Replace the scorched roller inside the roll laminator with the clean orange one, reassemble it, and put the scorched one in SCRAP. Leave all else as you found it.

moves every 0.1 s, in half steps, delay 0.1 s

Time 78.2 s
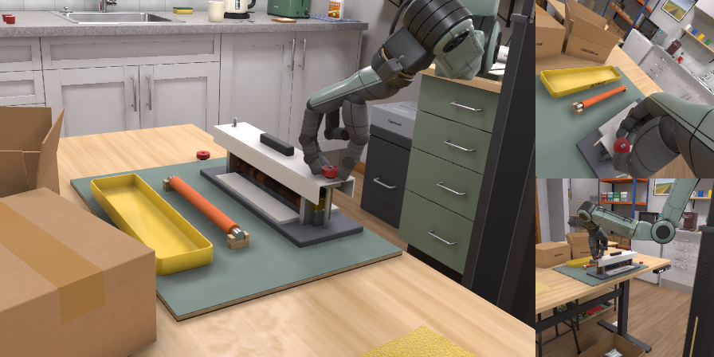C521 R528572458499600500421500561021t519536648i531576649m508577649r487548576e593531518

R498500502500494498500t502519495i499492498m500493498r500500497
R498500502500464498500r500500497
R500500502500434500500t502518495r500501497
R500500502500420500500t502515496i499494498m500495498r500501497
R498500502498418500500t502513497i499495499m500496499r500501497
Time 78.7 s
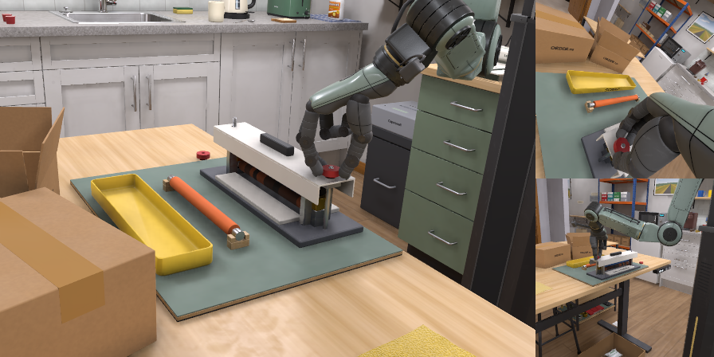C521 R528572458500600500403500524021t519536649i531575650m508576649r487549571e598534529

R498500502498422500500t501511497i499496499m500497499r500501497
R500500500500426500500t501509498i499497499m500498499
R498500500500432500500t500508498m500499499r500501498
R498500500498436500500t500507498i500497499r500502499
R500500500498440502500t500509498
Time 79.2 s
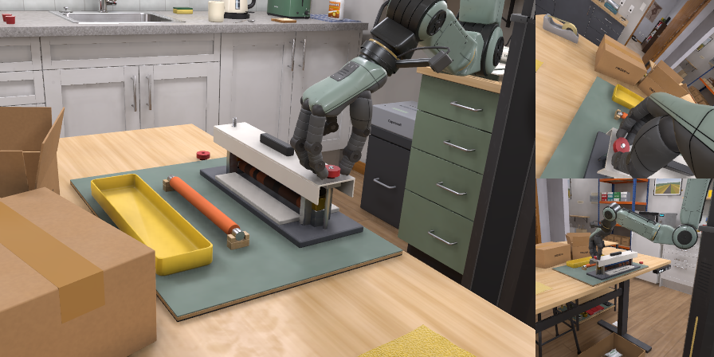C521 R528572458501600501409501458022t520535649i530576650m508576649r487551568e603536541

R500500500498442502500t500512497i499495499m500497499
R498500500498442500500t501514496i499494498m500495498
R498500500498442500500t501514496
R498500498498442500500i499493498
R498500498500440500500t501515496m499495499
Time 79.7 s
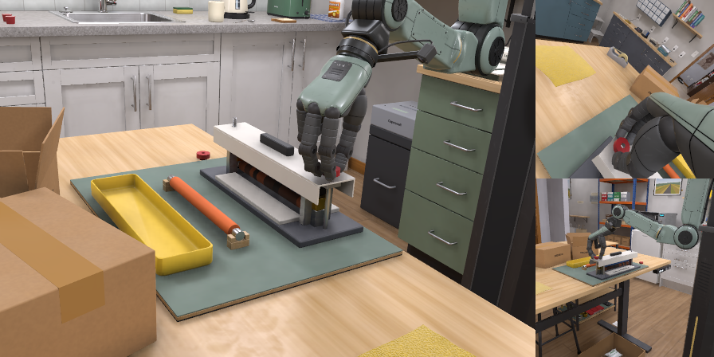C521 R528572458500600500445500416021t519536648i531575649m508576649r487552568e603536542

R498500498500438500500t501516495m499494498
R498500498500434498500
R498500498500430498500t501515496m500495498
R500500498500424498500t501516496
R500500498500420498500
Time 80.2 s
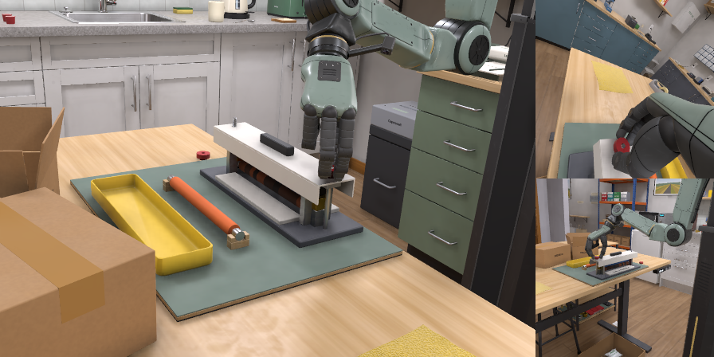C521 R528572458499600500508500400021t519535648i530575649m508576649r487552568e591534534

R500500498500420498500
R500500498500420498500
R500500498500420498500t500515496m500496499
R500500498502430498500t500510498i500496499m500497499
R502500498502460498500t500502500i500499500m500499500
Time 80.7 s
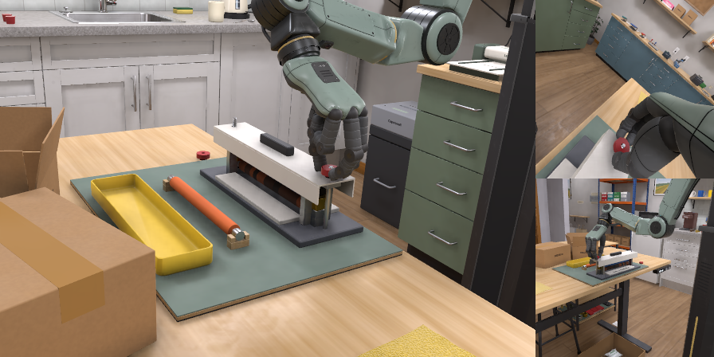C521 R528572458500600499573500432021t519535649i531575649m508576649r487552568e573528523

R502500498502498498500t500499500i500501500m500501500
R502500498502540498500
R502500500502568500500i500501500m500501500
R502500500500580500500t500500499i500502500m500502500
R502500500500582500500t500497500i500504500m500504500
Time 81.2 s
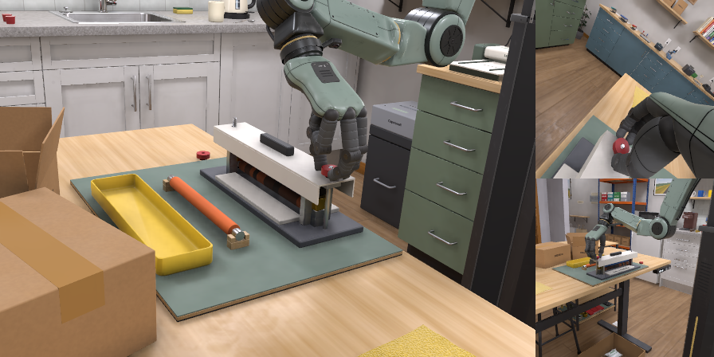C521 R528572458500600500542500409025t519533649i531577650m508577649r487552568e581531529

R502500500500582500500t500494500i500507500m500506500r500498504
R502500500500580500500r500497507
R500502500500576500500t500498500r500497508
R500502500500570502500m500502501r500499507
R502500500500566502500r500500505
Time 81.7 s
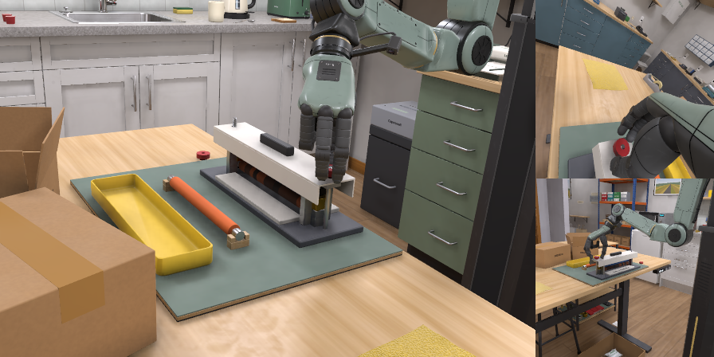C521 R528572458501600500470500405036t519528649i531584650m508583649r487549576e598535539

R502500500500562502500r500500503
R500500500500560502500
R500500500500560500500
R500500500500560500500
R500502500502560500500
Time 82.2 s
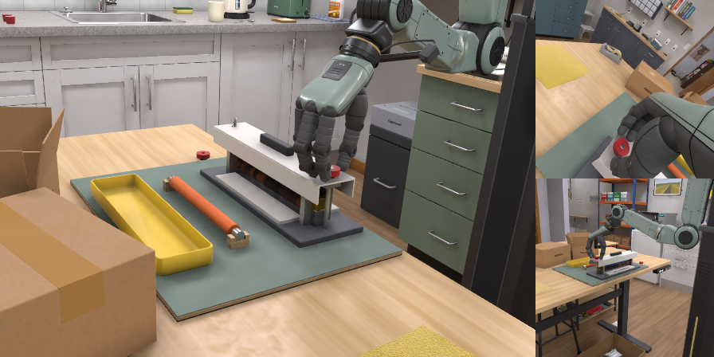C521 R528572458501600499422500437037t519528649i531584650m508584650r487549579e604536543

R500500500502558500500
R500500500500558500500
R500500500500564500500
R500500498502568500500
R500500498502570500500t500504500i500497500m500496500
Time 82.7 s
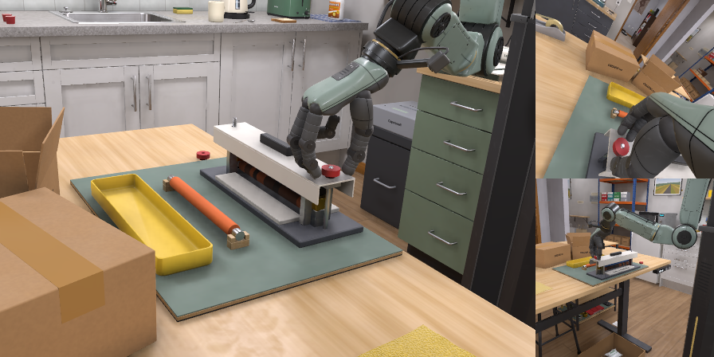C521 R528572458500600499400500493037t519528649i531584650m508584650r487549579e601535536

R500500498502576500500t500505500i500496500m500495500
R500500498500580498500t500505500i500496500m500494500
R500500500500580498500t500504500i500496500m500495500
R500500500502562498500t500504500i500496500
R500500500502528498500t501502499i499500500m500499499
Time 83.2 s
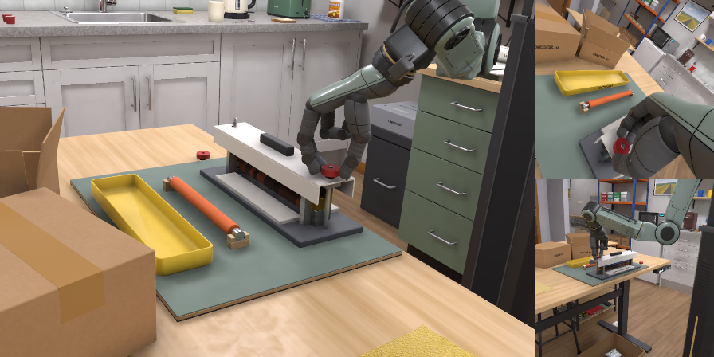C521 R528572458499600499419500559025t519534649i531578650m508577650r487549579e594532519

Rt502508498i499499499m500497498r500500498
R500500502500500498500t502514496i499496498m500494497r500500496
Rt502518495i499493498m500493497
R498500500500482500500r500500497
R498500500500448500500t502517495i500494499m499493498r500500497
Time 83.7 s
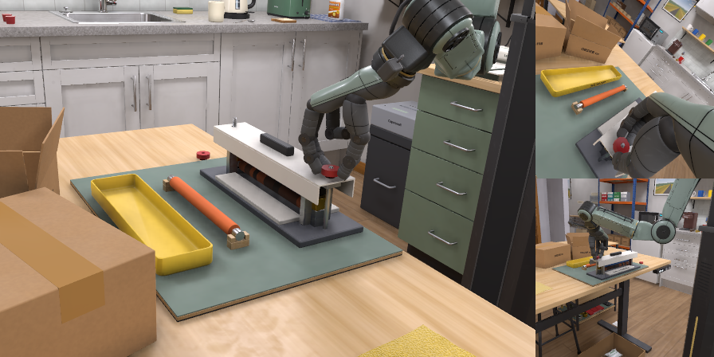C521 R528572458500600500417500556021t519536648i530577649m508575649r487549575e594532520

R498498500500426500500r500500497
R498498500500420500500m500493498r500501497
R498500500498422500500i499493498r500501497
R498500500498426500500
R498500498498430502500t501518495i499493498r500501497
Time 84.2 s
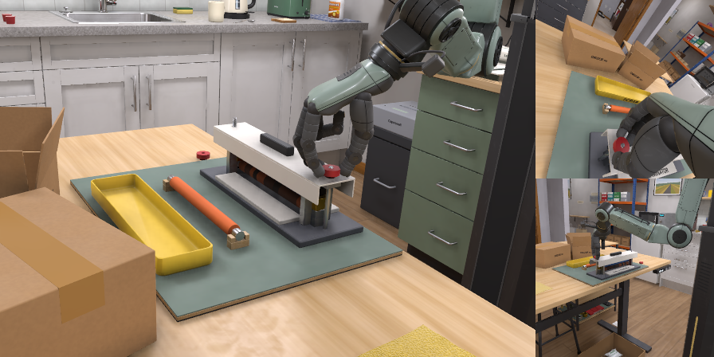C521 R528572458501600501401501488020t520536648i530576649m508574649r487550570e601535537

R498500498498436502500
R500498498498440500500
R498500498498442500500r499501499
R498500498498442500500
R500500498500442500500
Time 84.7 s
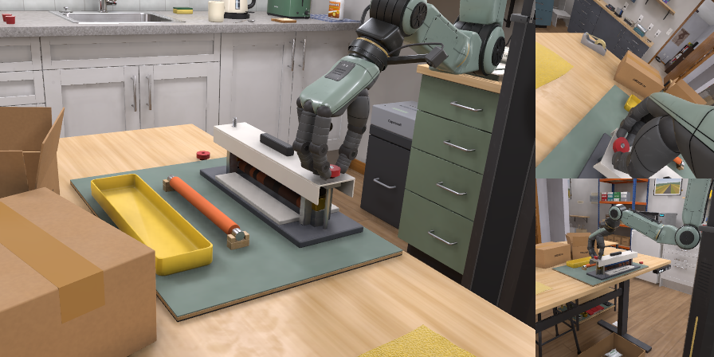C521 R528572458500600500424500435020t520536648i530576649m508574649r486551568e604536543

R500500498500442500500
R500500498500442500500t501517495
R500500498500440500500
R500500498500436498500
R502500498500432498500
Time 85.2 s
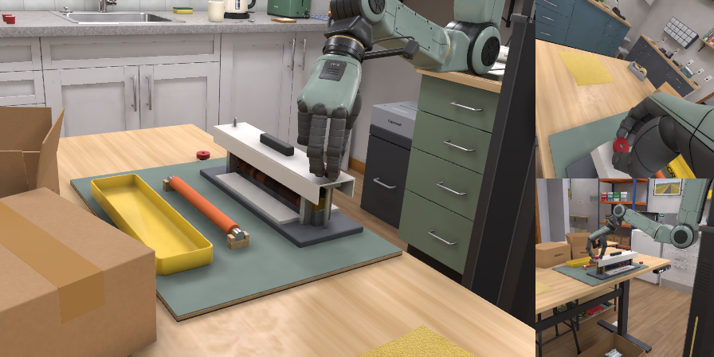C521 R528572458499600500473500404020t520536648i530576649m508574649r486551568e598535539

R503500496500426498500
R503500496500422498500
R502500498500420498500t500516495m500495498
R502500498502418498500
R502500498502418498500
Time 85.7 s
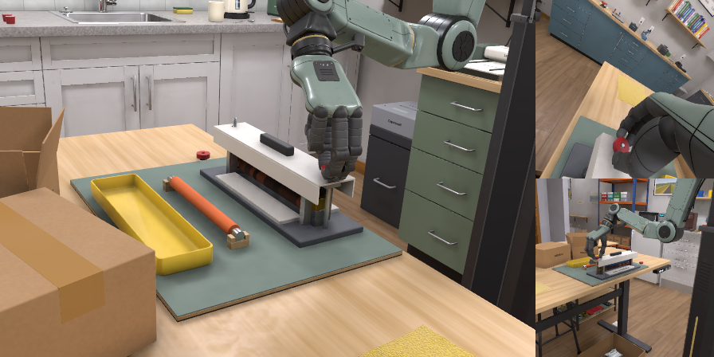C521 R527572458499600499545500410020t520536648i530576649m508574649r486551568e581531529

R502500498503420496500t500515496i499494499
R504500499503444496500t500507498i500498499m500498499
R504500501502476498500t500499500i500500499m500501500
R504500501502518498500i500501500
R504500501502558498500m500501500
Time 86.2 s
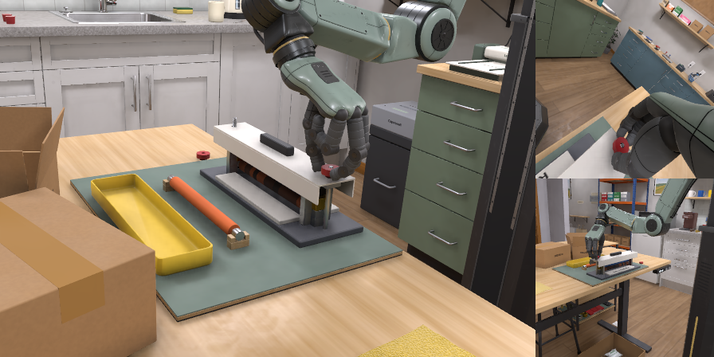C521 R527572458500600499572499430024t520533648i531577649m508575649r486551568e573528523

R504500503502576498500t500501500i500501501m500501500
R504500503502580498500t501500500i500502500m500502500
R502500500500582500500t501496500i500506500m500507500r500499502
R502502500500582502500t501494500m500508500r500498506
R502502500500578500500t500496500m500506500r501499506
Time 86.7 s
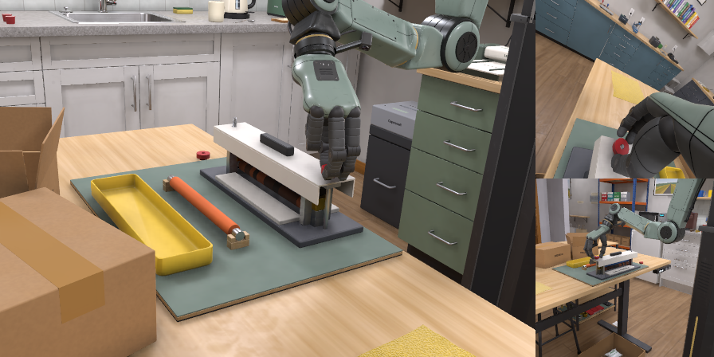C521 R528572458500600500504500400033t520530648i531582649m508582649r486550570e591534534

R502500502500574500500r501499507
R502502502500568500500r501499506
R502502500500564500500r500499505
R502502500502562502500
R502500500502560502500
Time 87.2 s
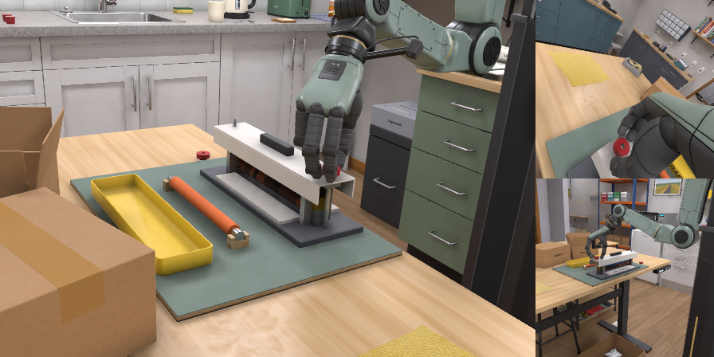C521 R528572458500600500443500418037t520528648i531583649m508584649r487549579e603536542

R502500500500558500500
R500500500500558500500
R500502500502560500500
R500502498502560500500
R500500498500560500500
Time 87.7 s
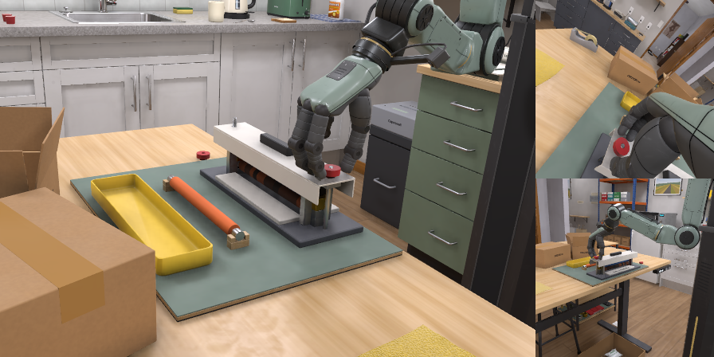C521 R528572458500600500407500462037t520528648i531583649m508584649r487549579e604536541

R500500500500564500500
R500500500502568500500t500501500
R500500500502574500500t500505500i500497500m500496500
R500500498500578498500
R500500498500580498500t500504500i500497500
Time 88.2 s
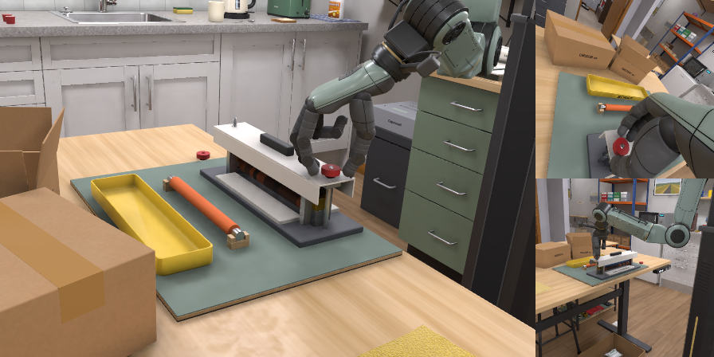C521 R528572458500600499404500529031t520532648i531581649m508581649r487549579e598534528

R500500500502576498500t500504500i500497500m500496500
R500500500502546498500i500497500
Rt500503500i500497500m500496500
Rt500501499i500501500m500501500
R500500502500500498500t501507498i500499499m500499499r500500498
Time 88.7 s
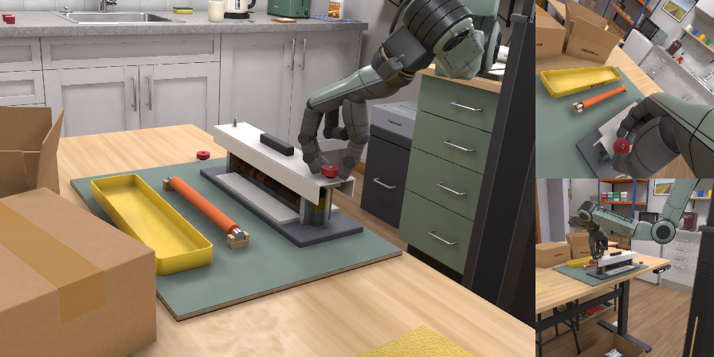C521 R528572458500600500421500561025t520534648i531578649m508578649r487549579e593531518

R500500500500494498500t501508498m500499499r500500496
R498500500500466500500t501508498i500498499m500497499
R498500500500436500500t501509498i499497500r500500497
R500500502500422500500t501511497i499496499m500497499r500500497
R500500502498420502500t500512497i499496499m500496499r500500497
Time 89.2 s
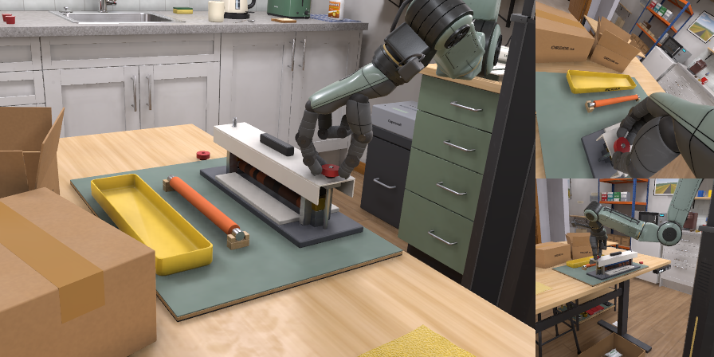C521 R528572458501600500401501517021t521537648i530577649m508576648r487549574e598534528

R500500502498424502500t500514496i499495499m500495498r500501497
R498500500500426500500t500516496i499494499m500495498r500501497
R498500500498432500500r500501497
R498500500498436502500t500516495i499493498m500494498r500501497
R498500500498440502500r500501497
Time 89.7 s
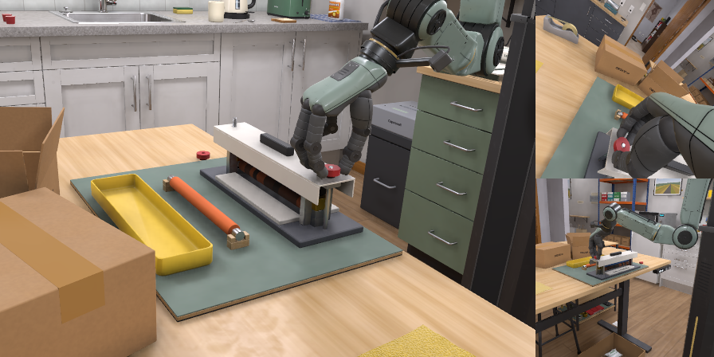C521 R528572458500600501409500458020t521537648i530577649m508576648r487550570e604536541

R498500500498440500500
R498500500498440500500
R498500498498440500500
R498500498500440500500
R500500498500440500500
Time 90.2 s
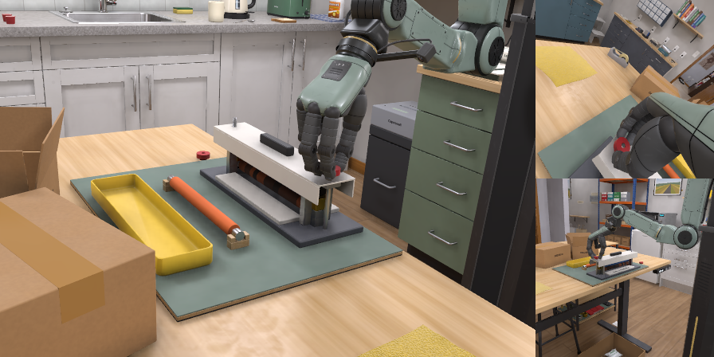C521 R528572458500600501451500413020t521537648i530577649m508576648r487551568e603536541

R500500498498436500500t499516495r500501500
R498500498498432498500
R498500498500428498500
R500500498500424500500
R500500498500420500500
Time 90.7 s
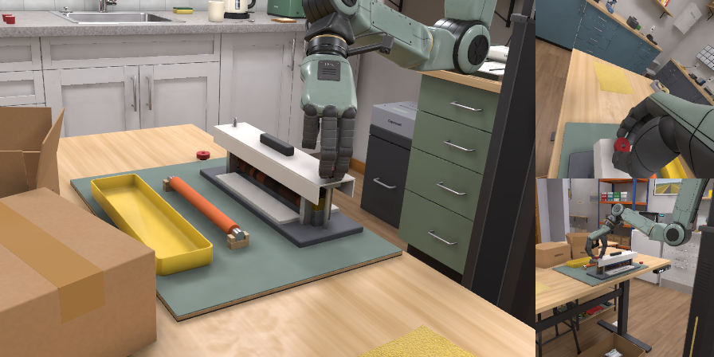C521 R528572458499600500517500401020t520537648i530576649m508576648r487552568e590534534

R500500498500420498500
R501500496500420498500
R501500496500418498500
R502500498500430498500t499510497i500496499m500496499
R502500498500464498500t500502500i500499500m500499500
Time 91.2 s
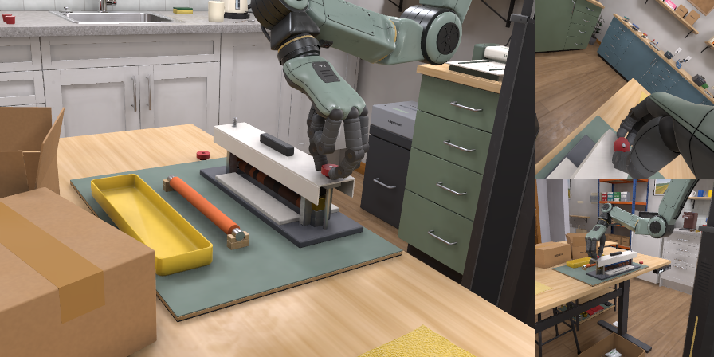C521 R528572458500600499575500434020t520536648i531576649m508576649r487552568e573528522

R502500498500502498500t500499500i500501500m500501500
R502500498500542498500
R502500500500570500500i500502500m500502500
R502500500500580500500t500501500m500502500
R502500500500582500500t501498500i500504500m500504500
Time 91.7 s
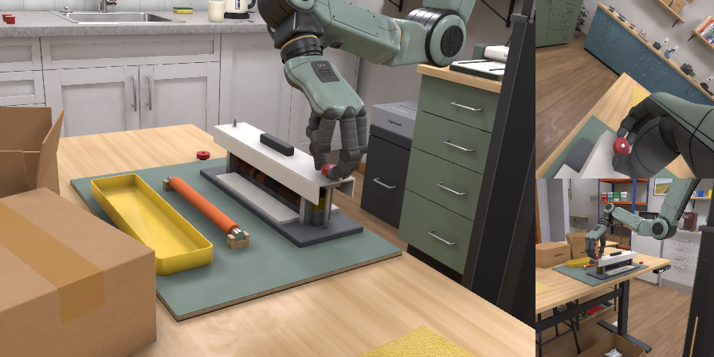C521 R528572458500600500541500409025t519534648i531578649m508578649r487552568e582532529

R502500498500582500500t501497500
R502500498500580500500i500501500
R500500500500576500500t500497500i500501501m500502501r500498505
R500500500500570502500i500502501m500503501r500499506
R500500500500566502500t500498500r500499506
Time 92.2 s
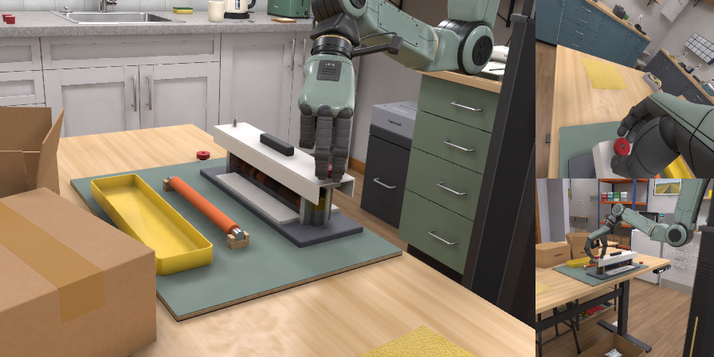C521 R528572458501600501469501405033t520530648i530582650m508582649r487550572e598535539

R502498500500562502500i500502500r500499506
R502498500500560502500r500499505
R500500500500560502500r500499504
R500500498500558502500r500499503
R500500498500558500500
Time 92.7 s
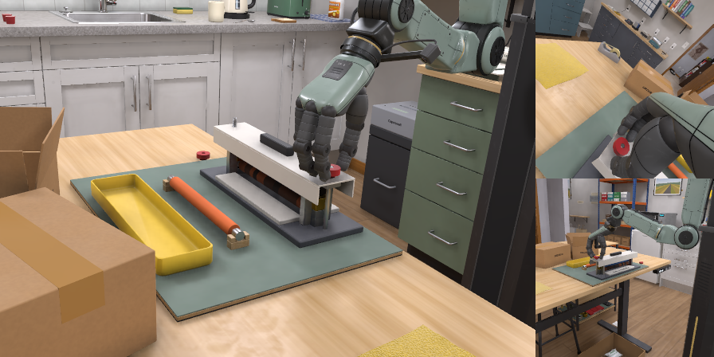C521 R528572458500600500421500438036t519529648i531584650m508584649r487549579e604536543

R500500500500560500500t500499500m500501500
R500500500500560500500
R500502500500562500500
R500500498502568500500
R500500498502572498500t500503500i500497500m500497500
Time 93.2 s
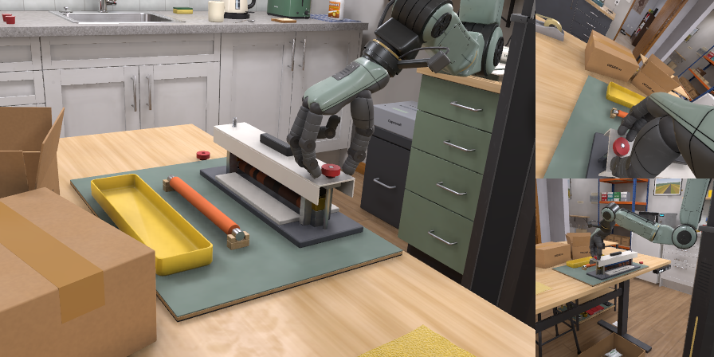C521 R528572458500600500400500494037t519528648i531584650m508584650r487548580e601535536

R500500498500576498500t500504500i500495500m500496500
R500500500500580500500m500496500
R500500500502580500500t500503500i500495500m500496500
R500500498502558498500t500503500i500496500m500496500
R498500498502526498500m500496500
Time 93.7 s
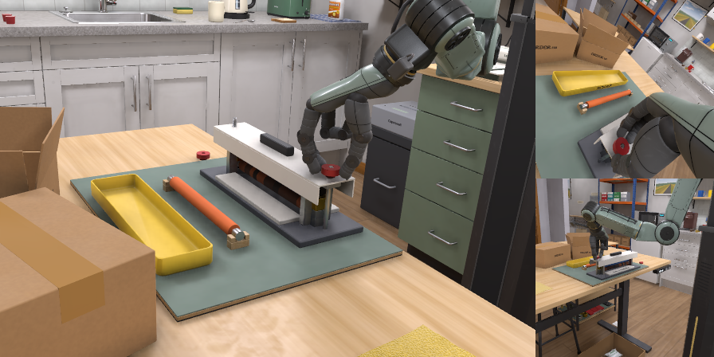C521 R528572458499600499420500561025t520533648i531577650m508578650r487548580e594532519

Rt500503500
R502500502i500498499r500500499
R502500502500498498500t501510497i499495498m500496498r500500497
R500500500500478498500t501516495i499492497m500493497r500500496
R500500500500446500500i499492498m500494498r500500496
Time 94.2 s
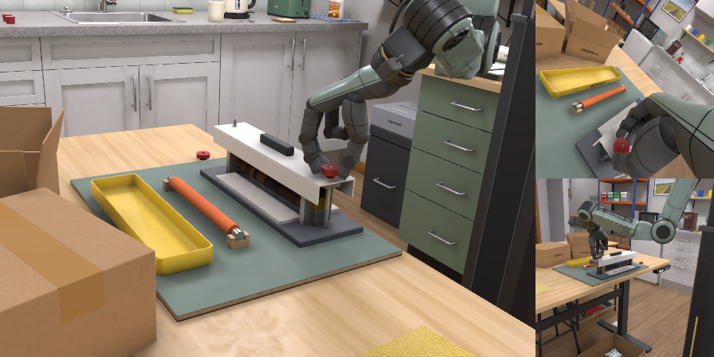C521 R528572458500600500417500556020t520536648i530575649m508576649r487548577e594532520

R500498502498424500500t500511497i499494498m500496498r500500496
R500498502498420500500t501512497i499494499m500495498r500500497
R500500500500422502500t501514496i499492498r500500497
R500500500500426502500t500515496m500494498r500501497
R500498500498432500500t500517496i499491498m500493498r500501497
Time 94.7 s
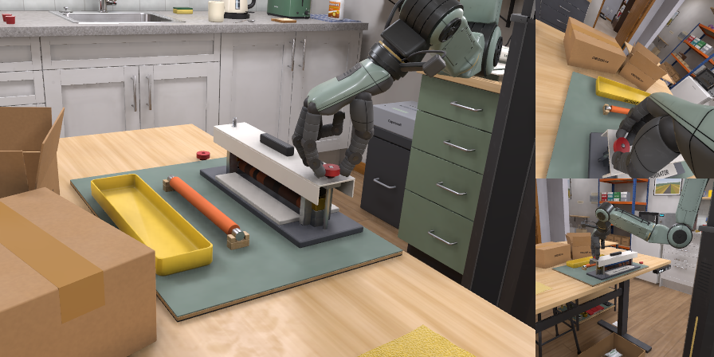C521 R528572458500600501401500486020t520536648i531575649m508575649r487549572e602535537

R500500500498436500500r500501497
R500500500498438500500t501516496r500501497
R500500500498440500500t501513496i498493498m499494498
R500500500498442500500t501509497i498495498m500496498r500502499
R500500500500442500500t500505498i499497499m500498499r500502499
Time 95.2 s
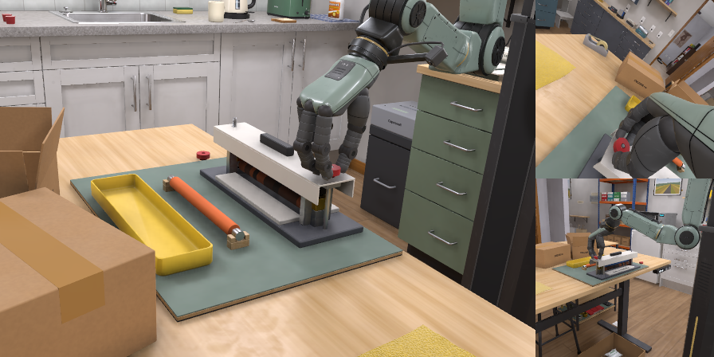C521 R528572458500600500426500433020t520536648i531575650m508575649r487550568e604536542

R500500500500440500500t500504499
R500500500500440500500t500508498i500495499m500497499
R500500500500440500500t501513497i499493498m500495498r500500501
R500500500500436500500t501514496m500494498
R500500500500432500500i499493498
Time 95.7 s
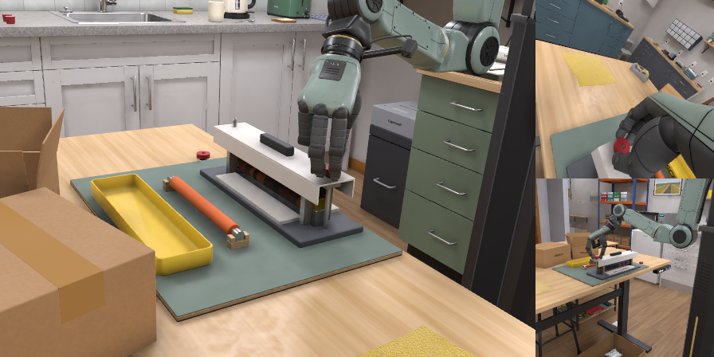C521 R528572458500600500476500403020t520536648i531574650m508575649r487552568e598535538

R500500500500426498500t501513497r500500499
R500500500500422498500t501512497
R500500500500420500500t501511497m500495498
R500500500500420500500t501511498i499495499m500496499
R500500500500420498500t501510498
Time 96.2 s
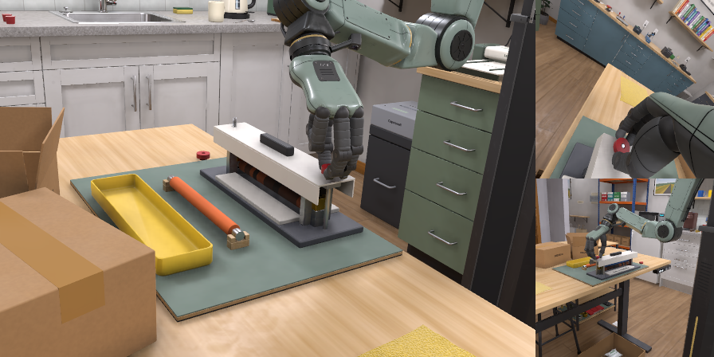C521 R528572458500600499548500412020t520535648i531574650m508575649r487552567e580531528

R500500500502424498500t500508498i499496499m500497499
R500500500502452500500t500503499i500498499m500499499
R500500500500486500500t500500499i500500499m500500499
R502500500500528500500t500499500m500501500
R500500500500564500500i500501500m500501500
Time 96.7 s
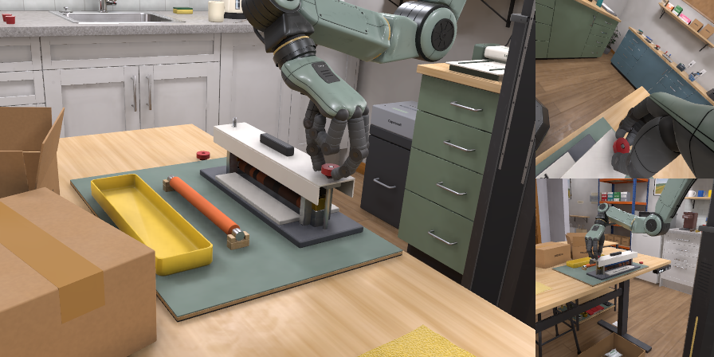C521 R528572458500600500570500429023t519534648i532575649m508576649r487552567e573528523

R500500500500580500500t500499500i500502500m500501500
R500500500500582500500t501498500i500503500m500503500
R500500500500580500500t501494500i500508500m500507500r500499503
R500500500500580502500t500495500i499507500r500498506
R500500500500576502500t500497500r500499506
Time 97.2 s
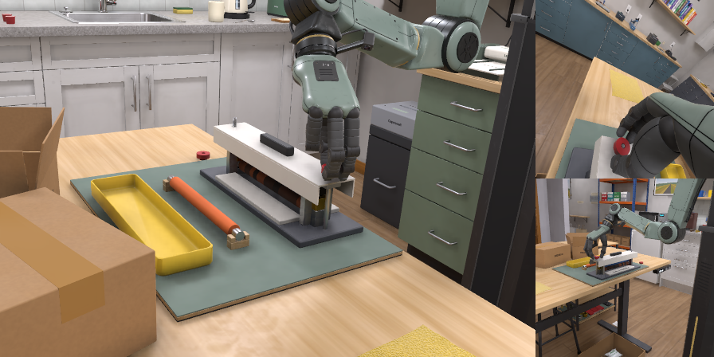C521 R528572458501600501501501400035t520528648i531583649m508582649r487551570e591534535

R502498500500572502500r500499507
R500498500500568502500r500499506
R500500500500564502500m500501501r500498505
R500500500500560502500r500499503
R500500500500558502500
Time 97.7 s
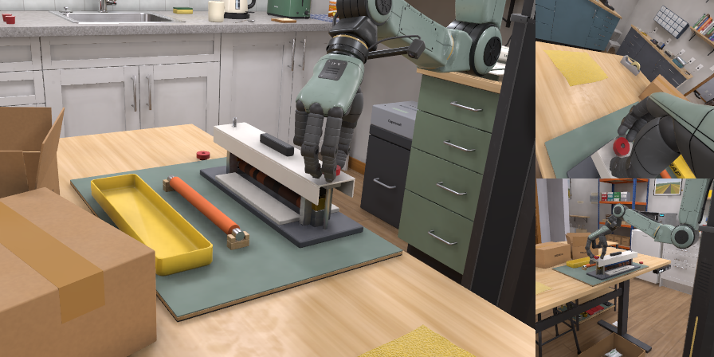C521 R528572458501600500437501423037t520527648i531584649m508585650r487548579e603536541

R500500498500558502500
R500500498500560502500
R500500500500560500500
R500500500500558500500
R500500500502562500500
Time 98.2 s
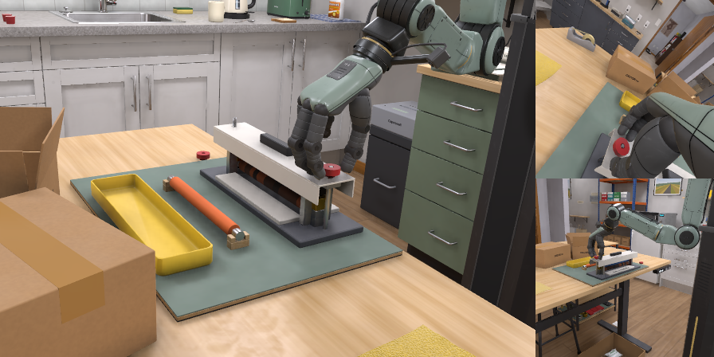C521 R528572458500600499407500464038t520527648i531584649m508585650r487549579e604536541

R500500498502566500500
R500500498500570500500t500502501i500499501m500497500
R500500498500574498500t500504501i500497501m500494500
R500500498500578498500t500505500i500496500
R500500498502580498500t500506500i500494500m500494500
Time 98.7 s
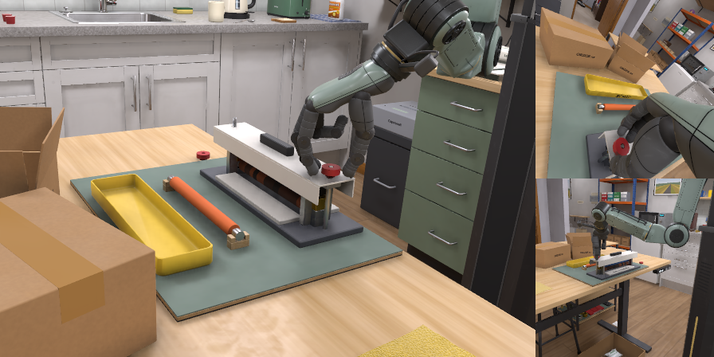C521 R528572458500600499408500539029t520532649i531581650m508579650r487549579e597534527

R500500500502570498500t500503499i500498499m500499499
R500500500502540498500t500508498i500497499m500497498r500500499
Rt501514496i499494498m500494497r500500496
Rt501519495i499491498m500491497
Rr500500496
